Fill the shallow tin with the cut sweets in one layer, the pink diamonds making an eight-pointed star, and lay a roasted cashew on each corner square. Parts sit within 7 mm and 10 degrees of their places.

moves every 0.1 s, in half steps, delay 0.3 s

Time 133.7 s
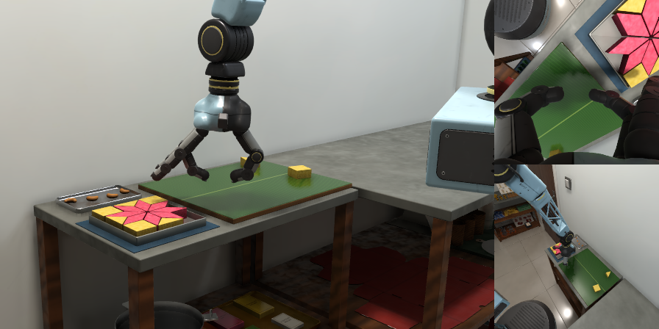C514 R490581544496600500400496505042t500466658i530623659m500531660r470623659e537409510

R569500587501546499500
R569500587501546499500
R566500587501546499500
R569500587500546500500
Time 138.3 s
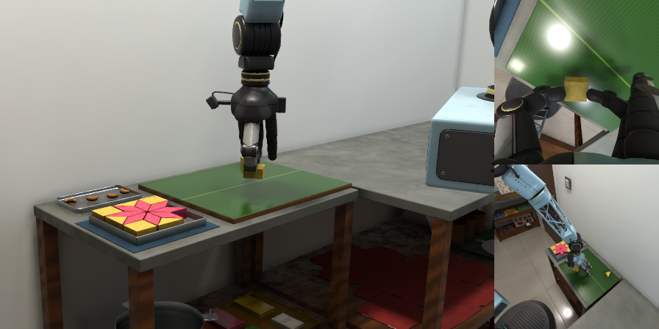C514 R505579560500600504517496598034t500470658i530607671m500527660r470603672e527411500

R438500411500536500500
R436504412500536500500
R439510415500536500500
R450518427500532500500
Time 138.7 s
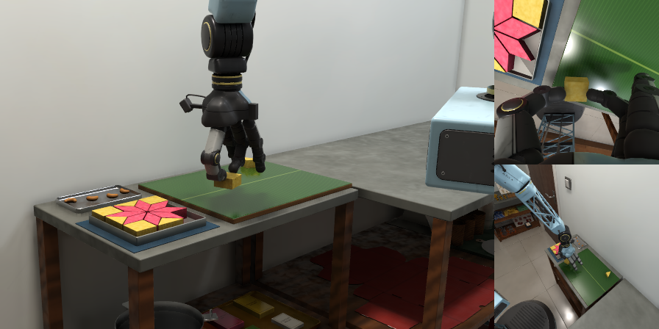C514 R491579540502600503545496589034t500470658i530608670m500527660r470597675e517412481

R462522447499522501500
R477518471499512501500
R492510490
hold
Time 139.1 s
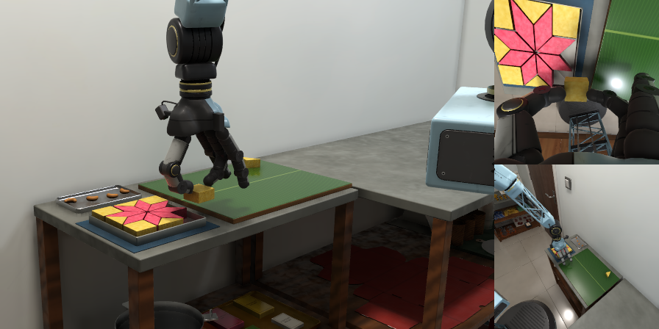C514 R478581522503600503567496574034t500470658i530608670m500527660r470596676e509416463

hold
R500498500500500500500
hold
hold
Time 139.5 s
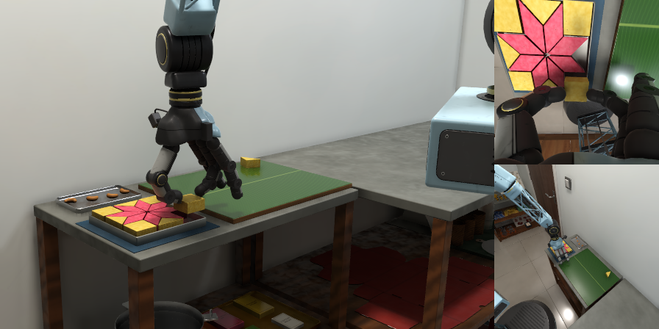C514 R475584518503600502571496570034t500470658i530608670m500527660r470596676e507418461

R500506503
R499514504
R496516502
R494512500
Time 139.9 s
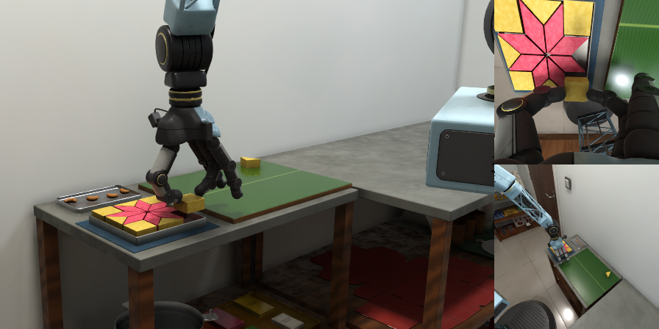C514 R475584518503600502571496570034t500470658i530608670m500527660r470596676e507418460

R494508500
R494510500
R497512500
R500512500
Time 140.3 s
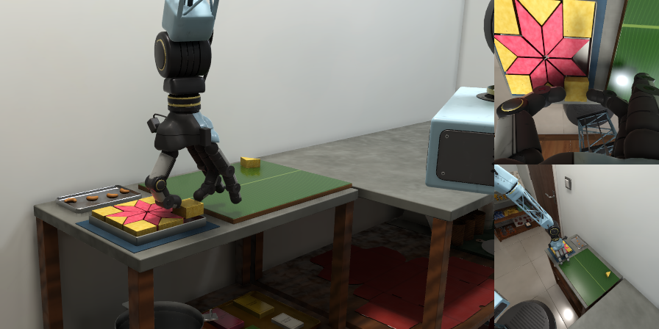C514 R474587518503600502571496570034t500470658i530608670m500527660r470596676e505420462

R503510500
R503508500
R503504500
hold
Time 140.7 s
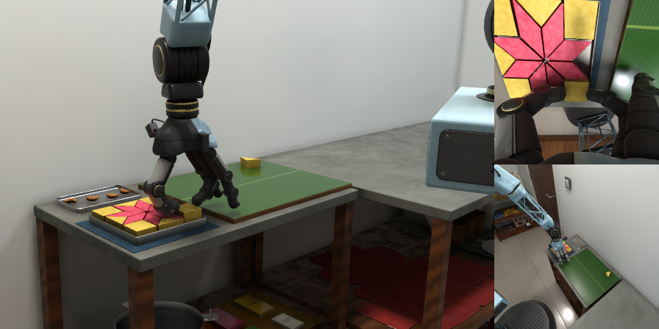C514 R474589518503600502571496570034t500470658i530608670m500527660r470596676e504422463

hold
Rt500503499m500496499
Rt500500499m500499500
Rt500499500m500501500
hold
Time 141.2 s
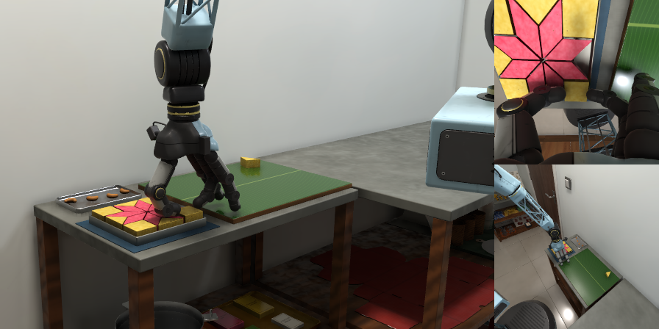C514 R474590518503600502571497570034t500470658i530608670m500527660r470596676e504423463

Rt500498500m500502500
Rt500496500i500508494m500504500r500514492
Rt500497500i500507495r500517490
Ri500513490r500520487
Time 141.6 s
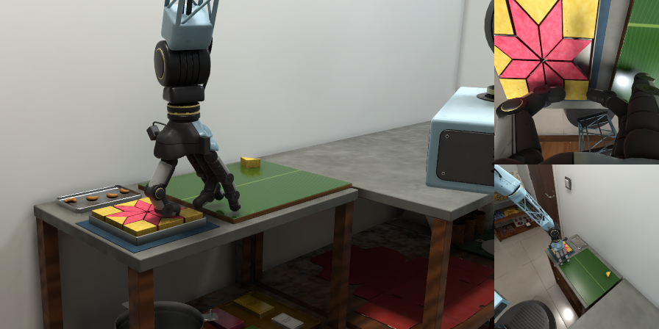C514 R474590518503600502571497570035t500469658i530608670m500527660r470596676e504423463

Rr500516489
Ri500509493r500512491
R500492500i500505495r500508494
R500476500i500504496r500505496
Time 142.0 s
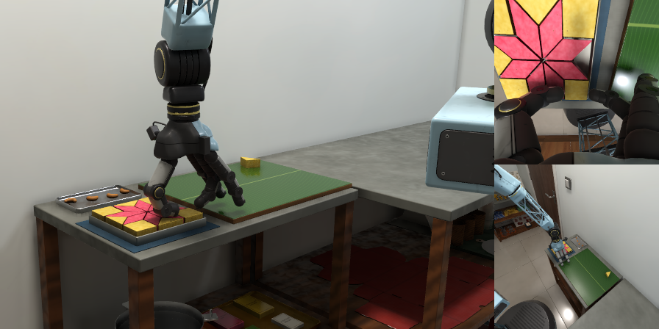C514 R474590518503600502571497570041t500467658i530614666m500531660r470611667e504423463

R503462508500498500500i500505496
R508456524500496500500i500503497
R515466549500494500500i500505496
R522484574500492500500i500502498
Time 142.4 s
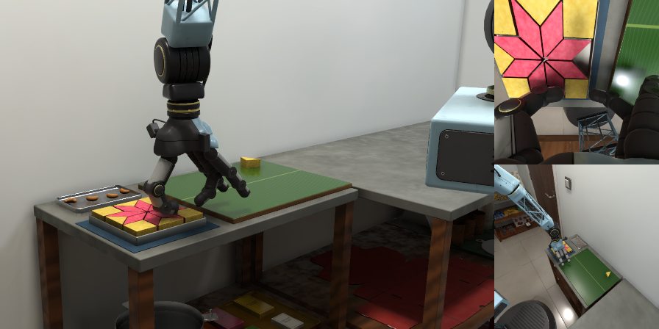C514 R474588518502600502571496570042t500466658i530620661m500531660r470623658e505421462

R526496591499490499500
R529500596499488499500
R529498599500488500500
R530498598501488501500
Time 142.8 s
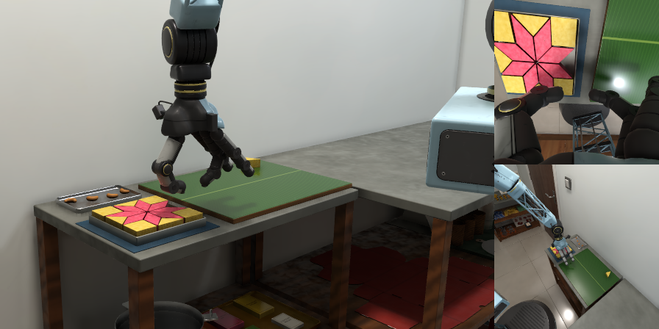C514 R477581528502600503568496573042t500466658i530624658m500531660r470625657e509417467

R530500598501488501500
R530502598500488500500
R529500599500488500500e509520562
R529498599500488500500e510520560
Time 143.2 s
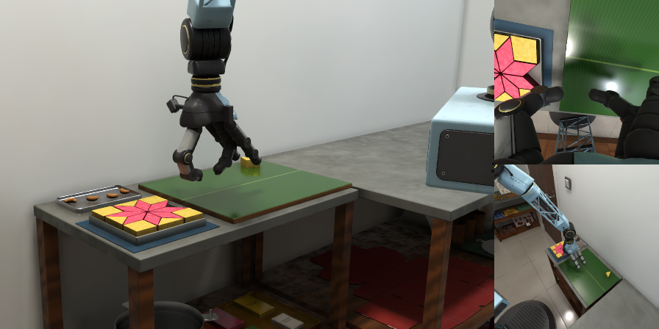C514 R483581550502600503561497579042t500466658i530625657m500531660r470625657e511420483

R529498596501488501500
R529500599501488501500
R529500599500488500500
R529500596500488500500
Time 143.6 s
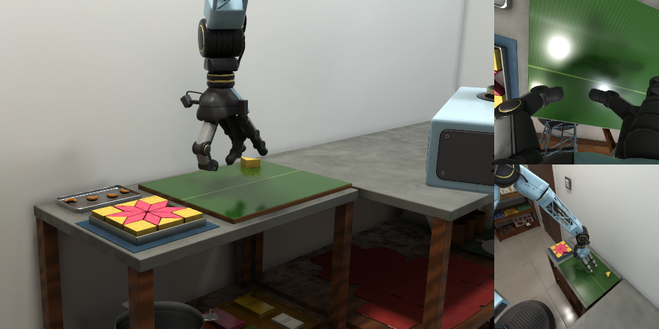C514 R490581571502600502553497585042t500466658i530625657m500531660r470625657e513424498

R529500596503488500500
R531500596501490501500
R529500596501492501500
R530500595501494501500
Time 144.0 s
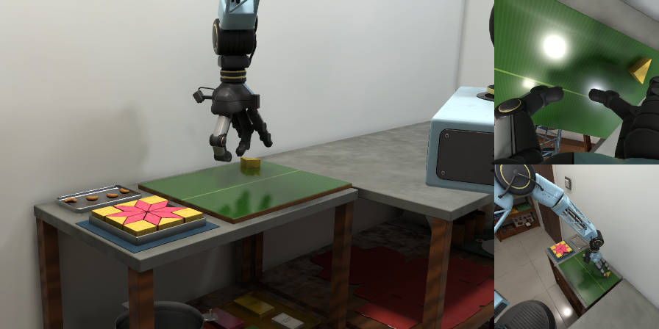C514 R496581593502600502545497589042t500466658i530625657m500531660r470625657e517429512

R524506581501496501500
R517516559
R507518534
R501508514
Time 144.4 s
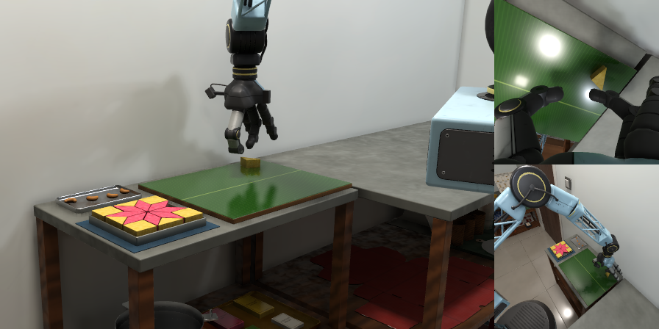C514 R502581614502600503538497592042t500466658i530625657m500531660r470625657e522436526

R500500503
hold
hold
R499514501t500505500m500496500
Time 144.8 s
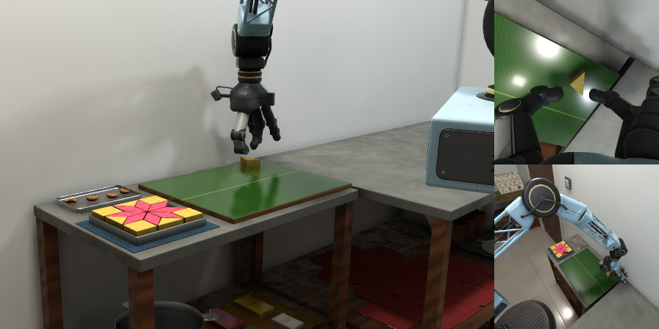C514 R504584622501600503538497593042t500466658i530625657m500531660r470625657e524442532

R499526501500498500500t500506500m500495500
R499530501t500506500m500495500
R499524501t500500499m500499499
R500512500t500501499i500497502m500496498r500498502
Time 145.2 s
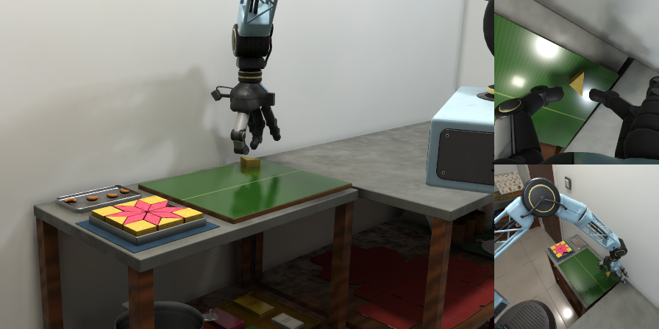C514 R504585623501600503538497592041t500466658i530625657m500531660r470625657e524443533

Rt500501500i500501500m500499500r500500499
R500500500t500499500i500501500m500498500r500499500
Rt500502499i500498502m500496499r500498501
Rt500502500i500501500m500498500r500503497
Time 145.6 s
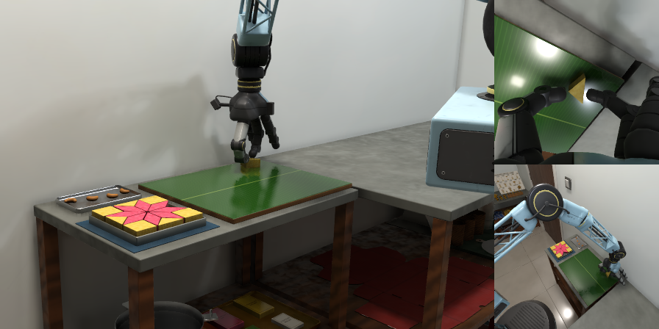C514 R504590623501600503537497593033t500470657i530624657m500526660r470624657e524446534

Rt500505500m500496500
Rm500496501
Rt500504501
Rt500504500m500496500
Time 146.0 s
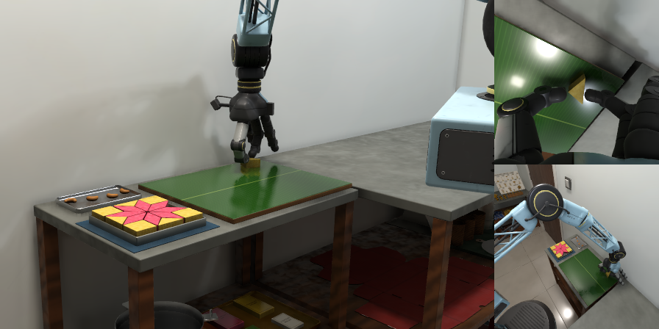C514 R504590623501600503537497593028t500472657i530621660m500523659r470618663e524446534

Rt500499500m500499500
Rt500500499i500500499m500497499r500503497
Rt500501498i500497502m500495497r500500499
Ri500495504m500496498r500498502
R500492500t500504499i500497503m500495498r500498502
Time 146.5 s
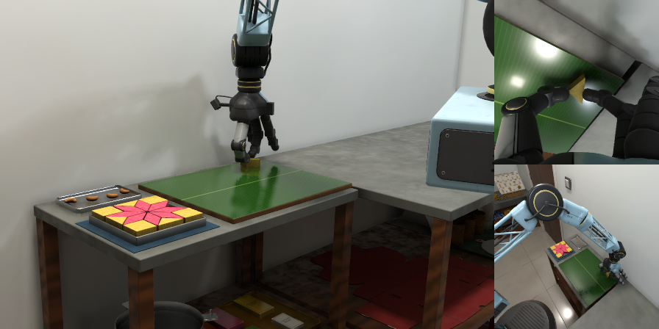C514 R504590623501600503537497593021t500476658i530624658m500520660r470620661e524446534

R500482500i500498501m500494498r500498501
R500468500i500498501r500497502
R500460497t500505498i500496503m500492497r500495503
R496456480t500506497i500492505m500491496r500492505
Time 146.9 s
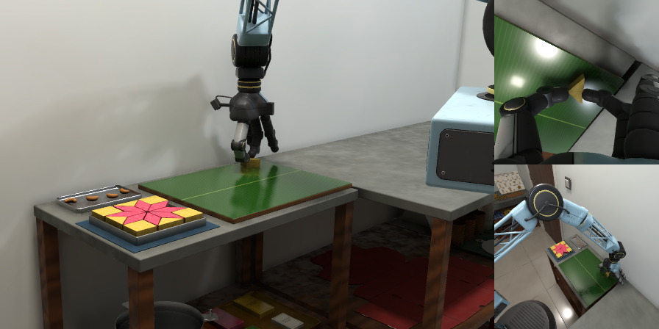C514 R504590623501600503537497593021t500475657i530615665m500519660r470617664e524446534

R491462459i500492505r500492505
R477476436500502500500i500493504r500492505e479464449
R465492417499506499500i500492504r500492505e469470439
R459500406500508497500i500492504r500492505
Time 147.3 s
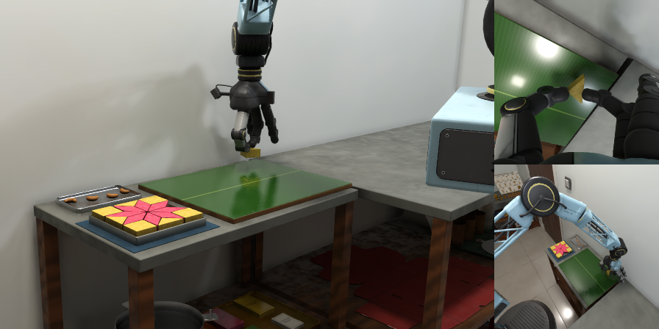C514 R504582621501600503537497593021t500475658i530612667m500519660r470611667e525440531

R460500404499512499500
R459500403500514500500i500493503r500496502
R459500403500514500500
R459500403499514499500
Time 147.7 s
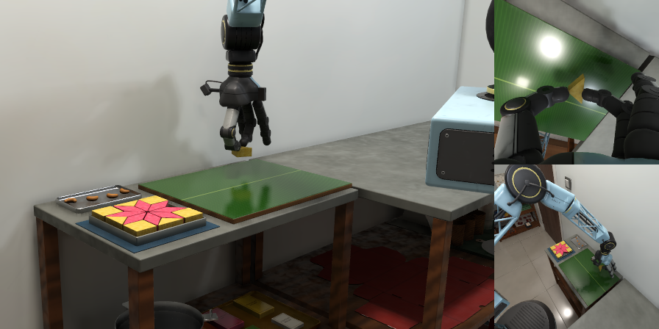C514 R497579605501600503541496591021t500475658i530602673m500519660r470602673e519432519

R461500403499514499500
R460500404500514500500r500498500
R460500401500514500500
R460500401499514499500
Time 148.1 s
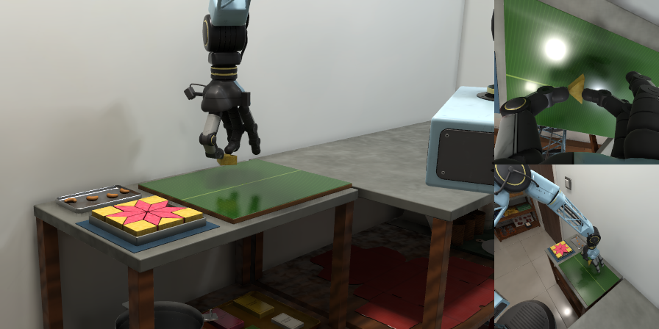C514 R488579583502600503550496586021t500475658i530595676m500519660r470598675e514427504

R460500401499512499500r500499501
R460500401499514499500
R461500403499514501500
R462508406499514501500e484500429
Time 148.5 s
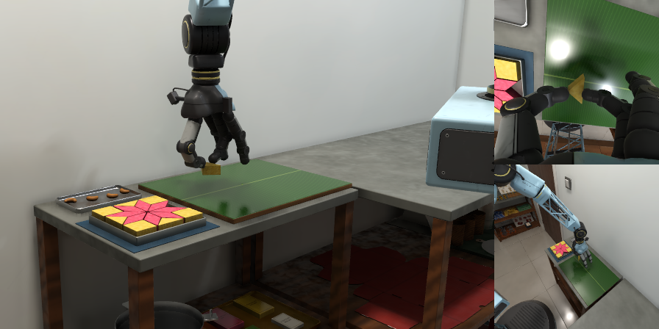C514 R480579562502600503559496580021t500475658i530595676m500519660r470596676e509423489

R463516410499512499500e478510432
R470524429499508499500
R481524456500506500500
R493514480
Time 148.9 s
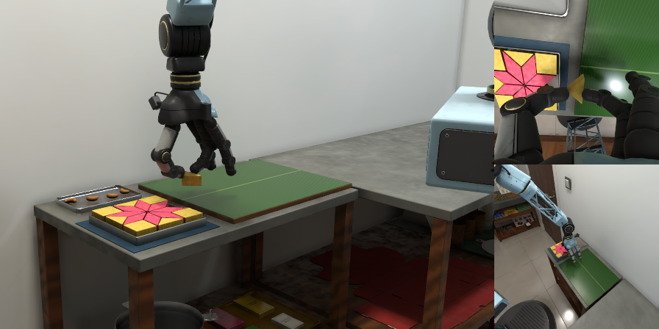C514 R471580541502600503568497573021t500475658i530595676m500519660r470595676e506422473

hold
hold
hold
R500506500
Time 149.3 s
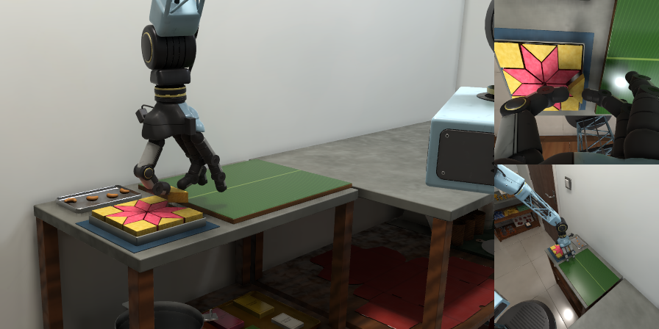C514 R467584529503600503571496570021t500475658i530595676m500519660r470595677e503424466

R500512500
R499514499
R497512497
R497510497
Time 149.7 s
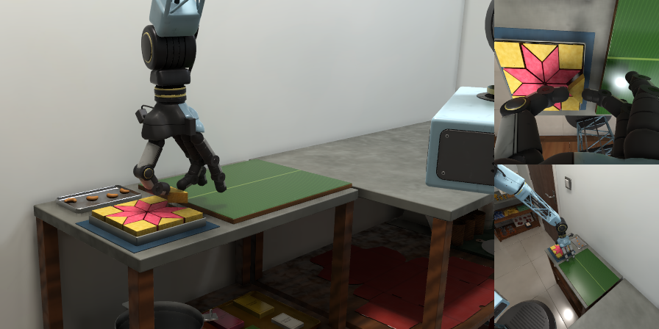C514 R467585529503600502571496570021t500475658i530595676m500519660r470595677e503424466

R497510497
R499512499
R500512500
R501510501
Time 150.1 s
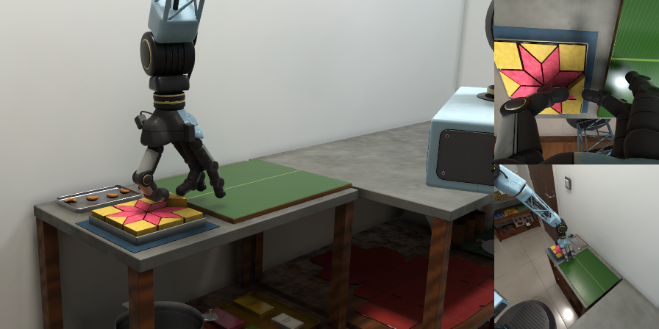C514 R466587529503600502571496570021t500475658i530595676m500519660r470595677e501426467

R501506501
R501504501
hold
hold
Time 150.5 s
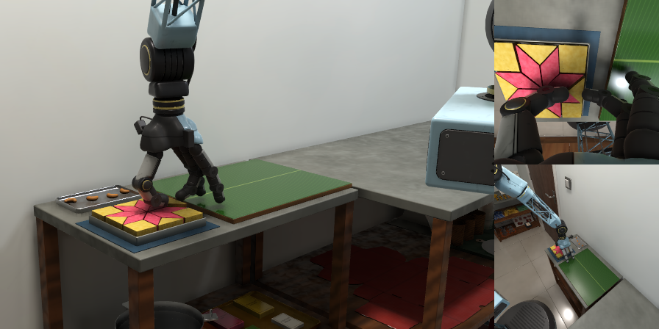C514 R466590529503600502571496570021t500475658i530595676m500519660r470595677e500428467

hold
Rt500503499m500496498
Rt500501500m500499500
Rt500499500m500501500
hold
Rt500498500m500502500
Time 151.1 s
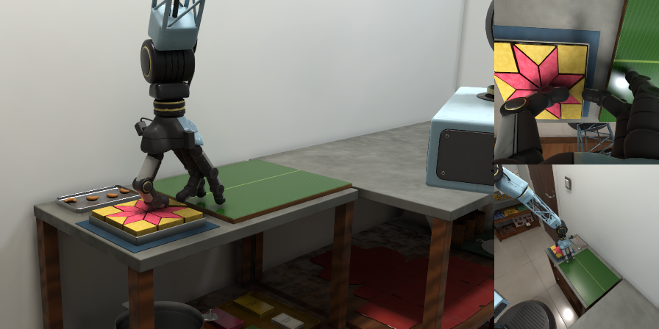C514 R466591529503600502571496570021t500475658i530595676m500519660r470595677e500428468

Rt500497500i500510495m500505500r500510495
Rt500498500i500516491r500517491
Rt500499500i500517491r500517490
Ri500516490r500514490
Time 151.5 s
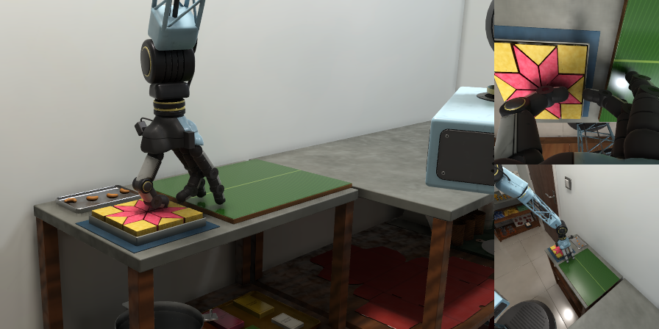C514 R466591529503600502571496570023t500474658i530595676m500520660r470595677e500428468

Ri500513491r500507494
R500492500t500501500i500511491r500508494
R500476500
R493462505501498501500i500505496r500508494
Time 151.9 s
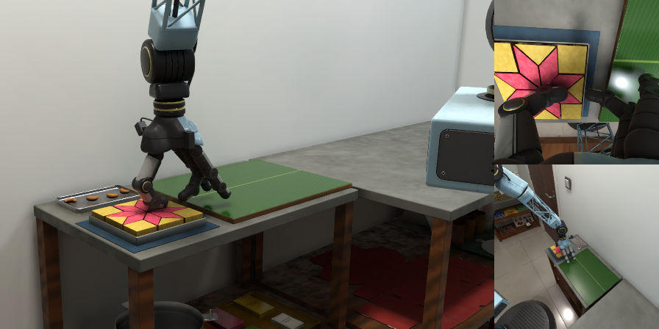C514 R466591529503600502571496570028t500473658i530615665m500524660r470611668e500428468

R482456514504494501500r500505496
R467466527507490501500r500505496
R448482539510486504500r500505495
R436496553514484505500r500505495
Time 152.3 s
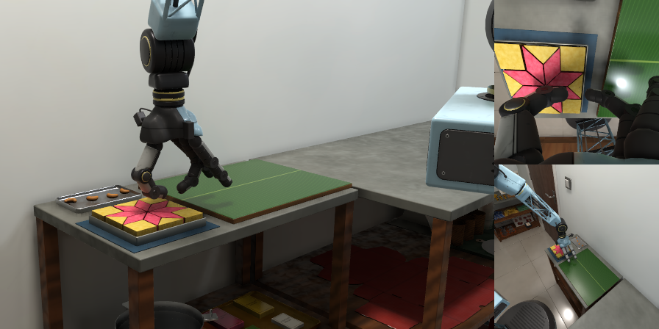C514 R465585530502600503570496571028t500473658i530625657m500524660r470618663e502425466

R432500557516482506500r500505496
R430500556516480509500r500503497
R430500556516482509500r500505496
R430508556515486508500r500502498
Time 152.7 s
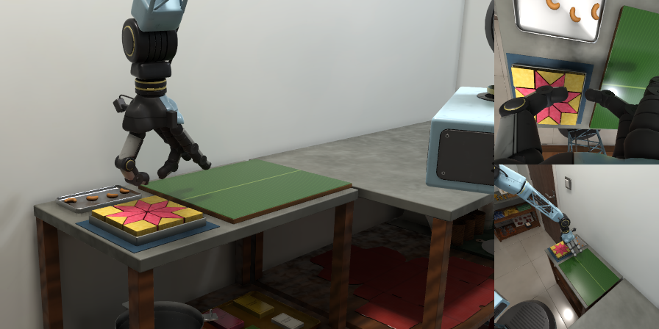C514 R454581539499599512562492578028t500473658i530625657m500524660r470620661e501427465

R429520554510488507500
R441528547506492505500
R459528536
R475520518
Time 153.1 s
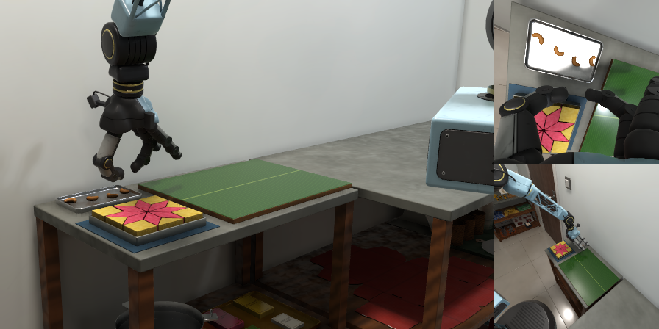C514 R438582551492597521553487584028t500473658i530625657m500524660r470624657e497434469

R490510508
R499502501
hold
hold
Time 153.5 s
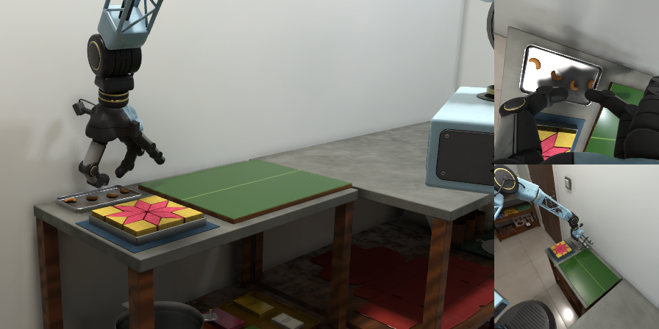C514 R430587558490597522551486585028t500473658i530625657m500524660r470625657e492443474

R501512499m500499500
R503524497500502500500t500502499i500499501m500496498r500498502
R503532497t500501500i500500499m500498500r500501500
R500532500i500499500m500498499r500499500
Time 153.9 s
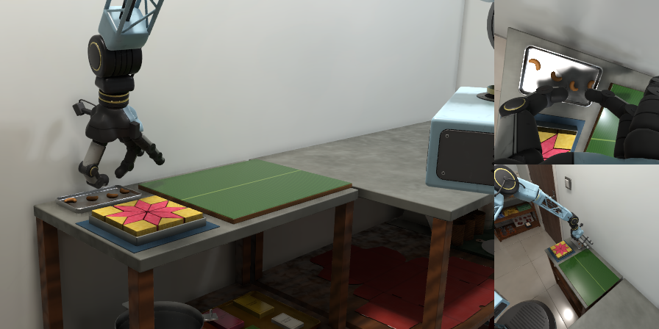C514 R430588558489597522551486585028t500473658i530625657m500524660r470625657e492443474

R501528501t500503499i500498501m500496499r500498501
R500520500t500499500i500503497m500499500r500500499
Rt500502499i500504496m500497499r500502498
Rt500500501i500508493m500502501r500508493
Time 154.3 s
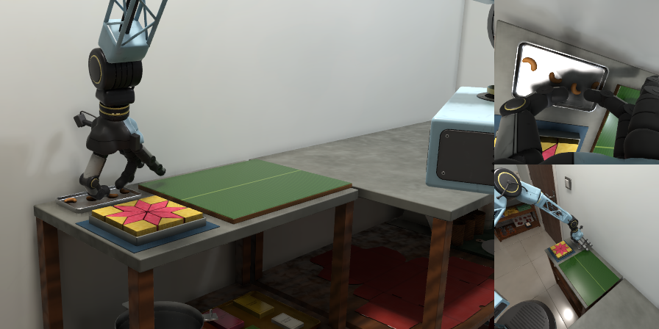C514 R430594557490597522552486584024t500474658i530621661m500522660r470623659e491447475

Ri500505496
Rr500505496
Rt500502500i500502498m500499500
Rt500505500m500495500
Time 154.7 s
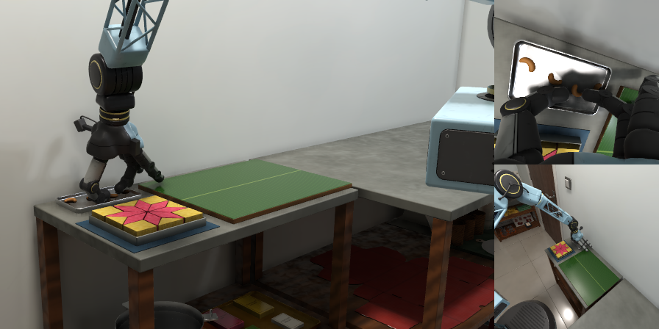C514 R430596557489597522552486584021t500476658i530621660m500520659r470621660e490449476

Rt500505500
Rt500505500m500495500
Rt500504500m500495500
Rt500503500m500495500
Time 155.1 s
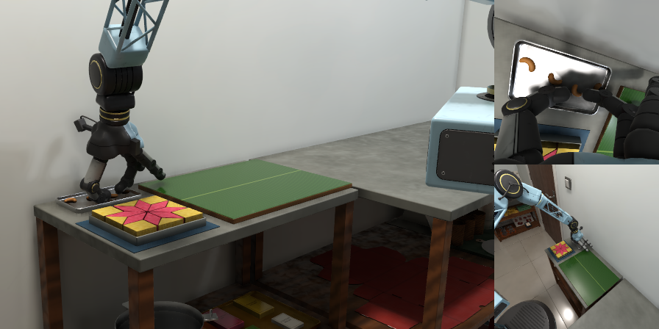C514 R430596557489597522552486584018t500478658i530624657m500519660r470624657e490449476

Rt500503500m500495500
Rt500504500m500495500
Rt500504500m500495500
Rt500500499m500499499
